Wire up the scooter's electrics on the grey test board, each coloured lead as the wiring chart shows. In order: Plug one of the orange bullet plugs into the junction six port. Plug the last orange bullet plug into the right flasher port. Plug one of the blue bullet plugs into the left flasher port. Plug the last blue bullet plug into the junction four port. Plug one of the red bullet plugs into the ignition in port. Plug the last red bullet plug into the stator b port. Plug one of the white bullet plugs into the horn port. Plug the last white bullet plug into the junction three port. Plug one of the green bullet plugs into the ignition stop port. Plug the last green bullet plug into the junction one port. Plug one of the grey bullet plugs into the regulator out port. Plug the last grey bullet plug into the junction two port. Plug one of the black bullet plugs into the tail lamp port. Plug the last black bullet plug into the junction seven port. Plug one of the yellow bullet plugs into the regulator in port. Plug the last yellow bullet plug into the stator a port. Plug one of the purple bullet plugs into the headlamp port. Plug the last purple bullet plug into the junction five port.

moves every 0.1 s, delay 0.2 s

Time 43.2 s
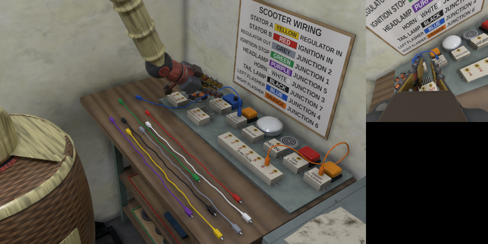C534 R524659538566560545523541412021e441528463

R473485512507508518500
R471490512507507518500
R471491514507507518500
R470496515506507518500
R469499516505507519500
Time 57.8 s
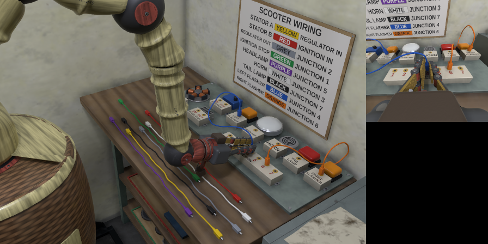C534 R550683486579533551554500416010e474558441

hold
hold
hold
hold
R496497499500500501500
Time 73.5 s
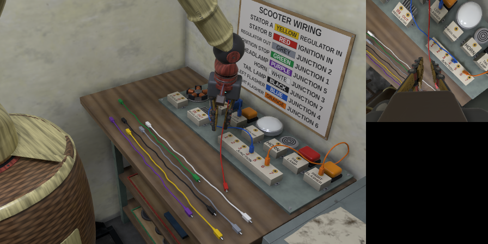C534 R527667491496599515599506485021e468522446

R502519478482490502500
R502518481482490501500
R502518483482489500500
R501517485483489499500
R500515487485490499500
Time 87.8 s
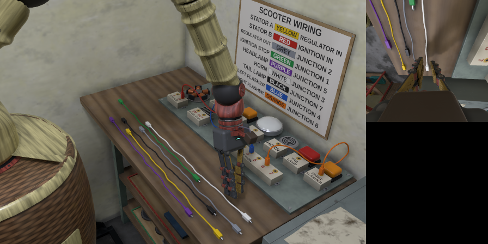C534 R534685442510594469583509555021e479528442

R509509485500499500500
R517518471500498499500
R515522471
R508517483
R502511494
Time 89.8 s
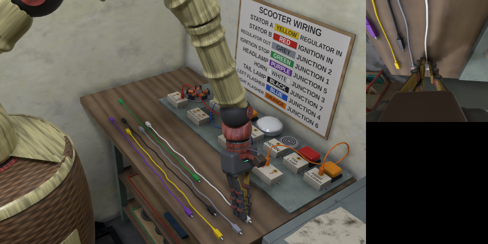C534 R539694432511594468582510556011e485537437

R502471506506507491500
R500471507509510489500
R502472508511512488500
R504474510512513489500
R506475513513513491500
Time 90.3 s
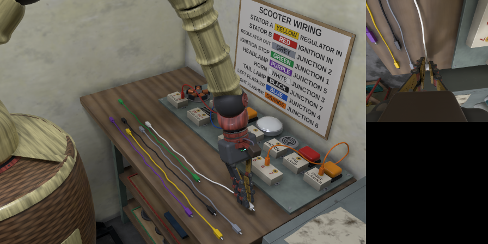C534 R541683435523595477589489544011e478525434

R506476514514512492500
R507477515514512493500
R507478516515512493500
R507479517515512494500
R507480518516511494500
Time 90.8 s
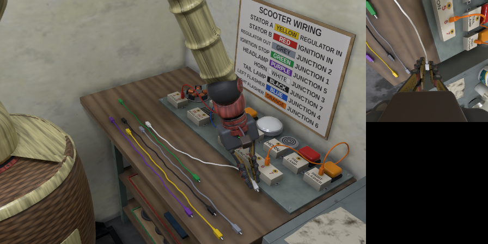C534 R545671443534594494593468518011e471517430

R508480520516511495500
R510480522517511495500
R510482523517510496500
R510484523518509496500
R511484525518509496500
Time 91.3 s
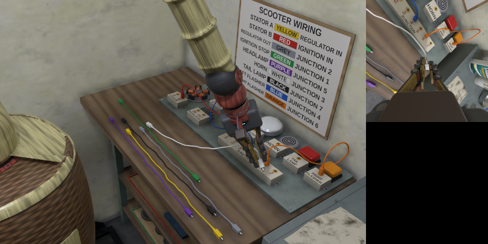C534 R551662453542590513590459488010e467512427

R511485525518509496500
R511487527518509496500
R512488527518509496500
R512490528518509496500
R512493529519508496500
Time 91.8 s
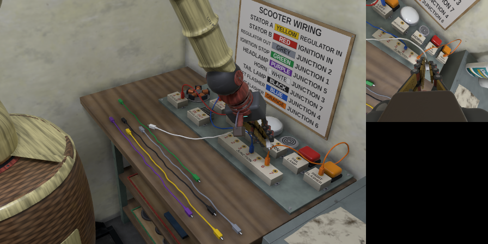C534 R558655467552579532583461460010e469511428

R512496529519508496500
R512498528519508496500
R512501528518508496500
R511504527518509496500
R511508526518510496500
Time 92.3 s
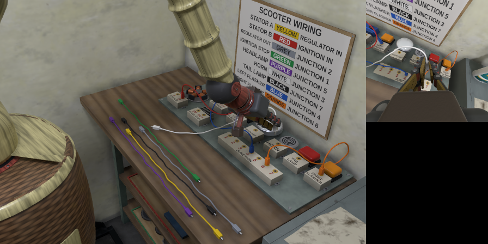C534 R565654481563563547573473437010e473519432

R510512525518510495500
R509517522517510495500
R508520520517510495500
R506525517517511496500
R504529513516511496500
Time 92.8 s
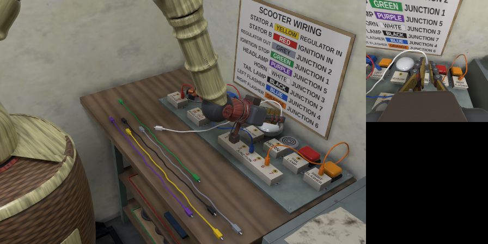C534 R571661494575542551559491420010e478537441

R502528508511508497500
R501523505506504498500
R499512502
R498504500
hold
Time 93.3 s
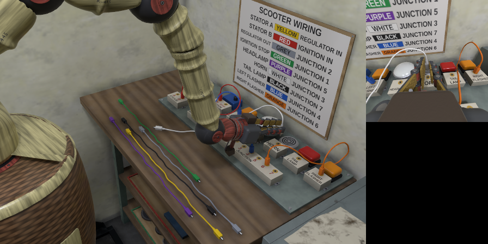C534 R574674498582531548549503413010e481556447

hold
hold
hold
hold
hold
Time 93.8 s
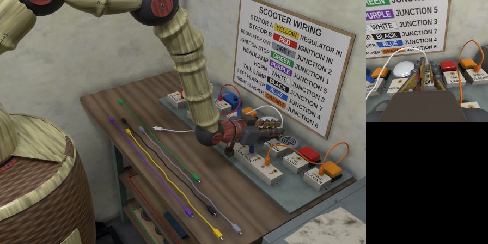C534 R574674498582531548549503413010e481556447

hold
hold
hold
R498507500
R498514500501500500500
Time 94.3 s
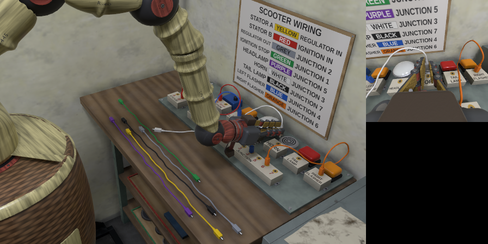C534 R573674498582531548549503413010e481556447

R497516500
R499509500
R498507499
R499505499
R498506499
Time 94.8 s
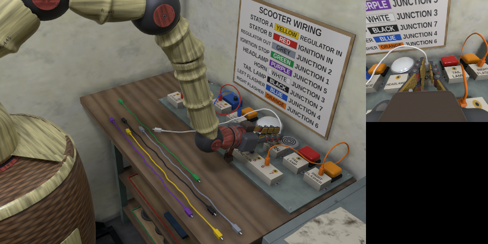C534 R573681498582531548549504413010e482562448

R498509499
R497513499
R497515499
R497514499
R498509499
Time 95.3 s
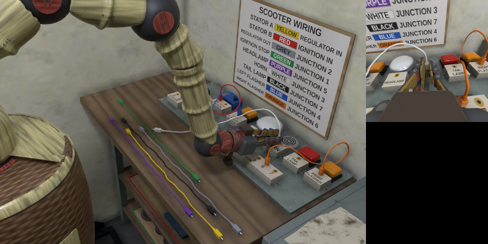C534 R573683498583529548549504413011e482566448

R498502499
R499496500
R498495500
R498495500
hold
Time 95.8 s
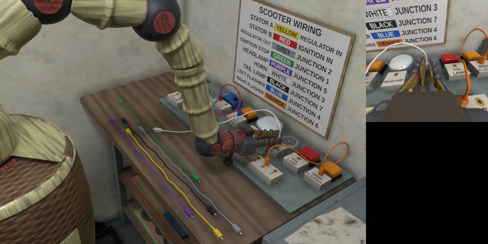C534 R573683498582531547549504413010e482564448

hold
R498498500
R498500500500499499510
hold
hold
hold
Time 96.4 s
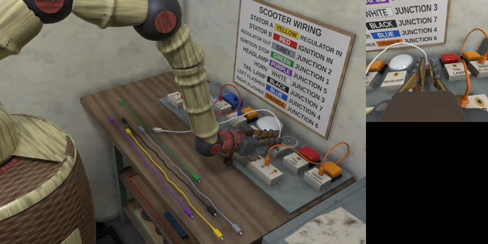C534 R573683498582531548549503413010e482565448

hold
hold
R499499499
hold
R497497499
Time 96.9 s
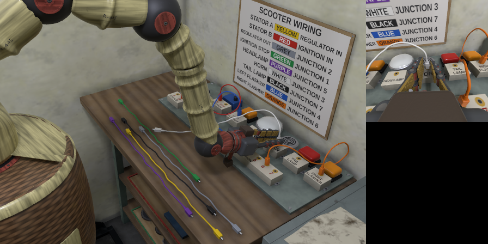C534 R573684498582531548550504413021e482565448

R488487495499501502500
R479476492498502505500
R478468494496506508500
R480469498494511510500
R481469503492513512500
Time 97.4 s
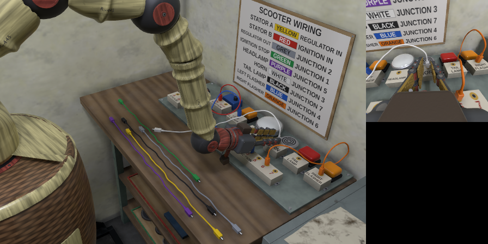C534 R568678495582536546547504412021e479552448

R479469504492513514500
R477466505494512515500
R473466506496510517500
R469468508499508518500
R467472510502506519500
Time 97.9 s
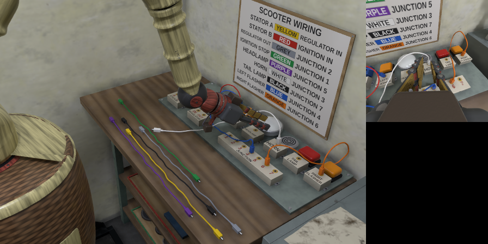C534 R557663496578558524528502404021e465526454

R466478511505504519500
R467483513506502519500
R468490512508502519500
R469494513509502518500
R468499512509502518500
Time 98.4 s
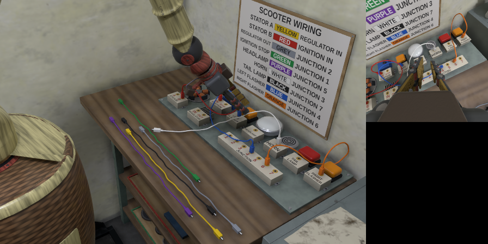C534 R540653502557579523517516403021e456509452

R468502513509502518500
R469506513509503518500
R470508513509504519500
R470511514507504519500
R471513515506503519500
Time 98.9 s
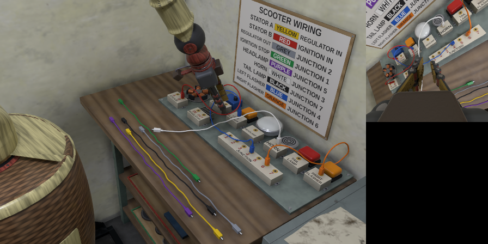C534 R524654508532589534504534406021e450512446

R471517516504503519500
R471519515503504519500
R470520516500504519500
R469523516498503520500
R471525517495502519500
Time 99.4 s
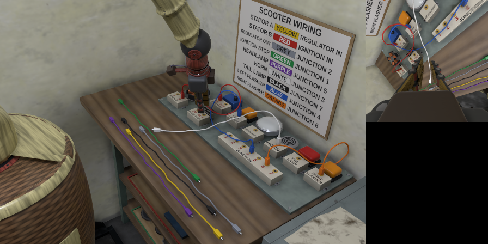C534 R510663516504592539485539409021e455518451

R471528516492500517500
R471529516489498515500
R473528515487497512500
R478523512489497508500
R484517508493497504500
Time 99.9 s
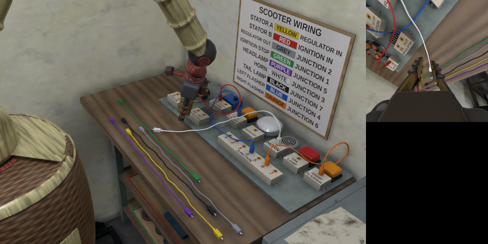C534 R495678525475594525475519405021e462533466

R490508503
R496501500
hold
hold
hold
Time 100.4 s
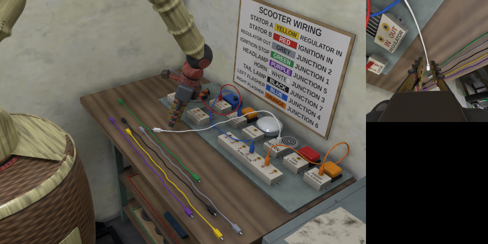C534 R489684528470594515478509403021e462538470

hold
R501498499
R501498498
hold
hold
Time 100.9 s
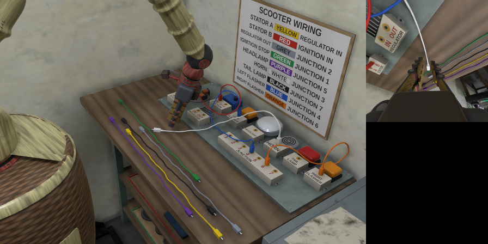C534 R490685528470594516478509403021e462539470

hold
R481508503500498500500
R466517507499497500500
R466521507
R481517505500499500500
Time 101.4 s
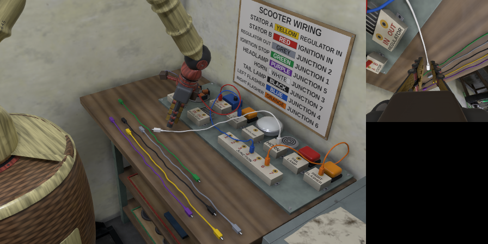C534 R483688529469594514480508402021e459540473

R492513501
R498508499
R500503499
hold
hold
